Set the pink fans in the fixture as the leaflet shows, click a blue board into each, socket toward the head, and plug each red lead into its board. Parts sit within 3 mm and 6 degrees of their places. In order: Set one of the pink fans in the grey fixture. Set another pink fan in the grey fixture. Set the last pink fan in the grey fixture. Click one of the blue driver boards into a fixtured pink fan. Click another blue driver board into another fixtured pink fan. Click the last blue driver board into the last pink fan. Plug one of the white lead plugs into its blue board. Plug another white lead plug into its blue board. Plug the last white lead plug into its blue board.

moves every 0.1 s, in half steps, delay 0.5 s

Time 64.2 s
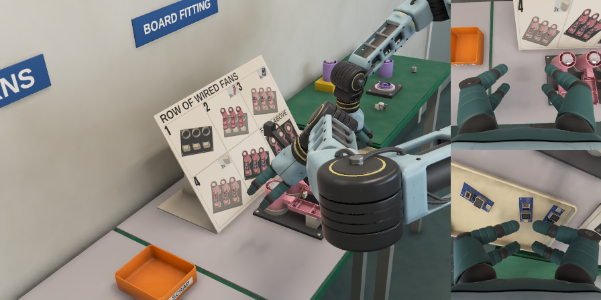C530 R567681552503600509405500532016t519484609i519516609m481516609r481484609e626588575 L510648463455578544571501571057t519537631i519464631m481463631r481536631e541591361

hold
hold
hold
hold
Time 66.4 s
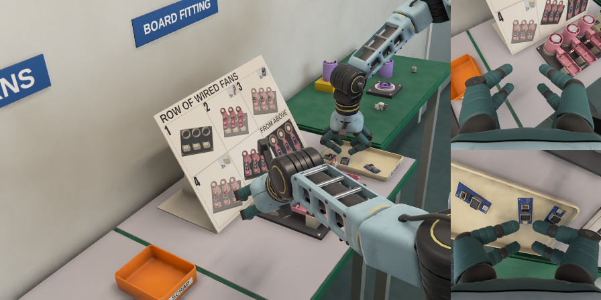C530 R567684553503600509405500532016t519484609i519516609m481516609r481484609e625590575 L506646452475571566594500535034t519525631i519475631m481474631r481526632e556594350

Lt500499500i500502500m500502500r500498500
Lt500495499i500507498m500507498r500492498
Rt500505500i500495500m500495500r500505500 Lt500500501i500500501m500500501r500499501
Lt500502501i500497501m500497501r500502501
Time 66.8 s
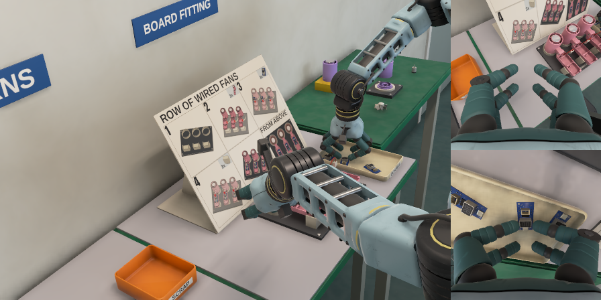C530 R567687553503600509405500532016t519484609i519516609m481516609r481484609e625591575 L506646452475571566594500535022t519519631i519481631m481480631r481519631e556594350

Rt500505500i500495500m500495500r500505500 Lt500502501i500496502m500497502r500505502
Rt499500500i500500499m500495500r500505500 Lr500504501
Ri500500499m500495500r500505500
Rt500499499m500495500r500505500
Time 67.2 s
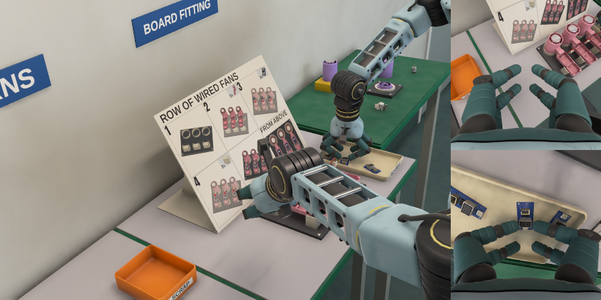C530 R567687553503600508405500532014t519485609i519516609m481515609r481484609e625591575 L506646452475571566594500535012t519515630i519487629m481486629r481512629e556594350

Rm500495500r500505500
Rt500502499i500498499m500499499r500501499
R502496500t500503499i500496498m500498497r500502497
R502482498
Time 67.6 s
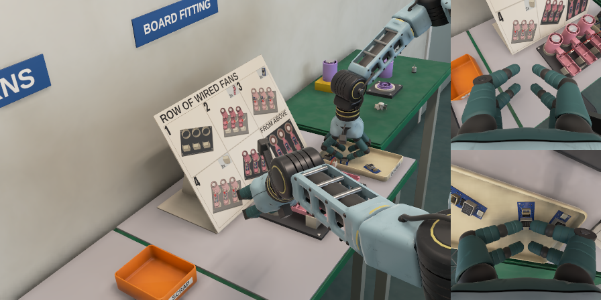C530 R567687553503600508405500532009t518488609i519513609m481509609r481491609e625591575 L506646452475571566594500535018t519517631i519483631m481483631r481517631e556594350

R503462496500502500500t500503499i500496498m500497498r500503498
R497434485500512500500m500497498r500503498
R492412470500524500500t500503498i500496498m500496498r500504498
R482402444500542500500t500504498i500495497m500495497r500504497
R477404420500558500500i500494497r500505497e459458478
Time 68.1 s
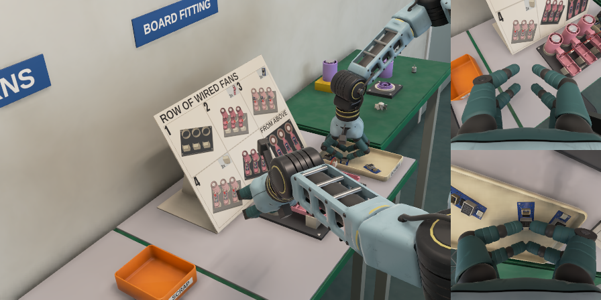C530 R567686553503600508405500532006t518489608i519512608m481506608r481493608e625590575 L506646452475571566594500535018t519517631i519483631m481483631r481517631e556595350

R470424404500570500500t500504497i500493495m500494496e437464465
R467448396498576500500t500505497i500492495r500506496e430474460
R466470393498580500500t500505496i500491494m500493495r500507495
R466482393498580500500t500506496
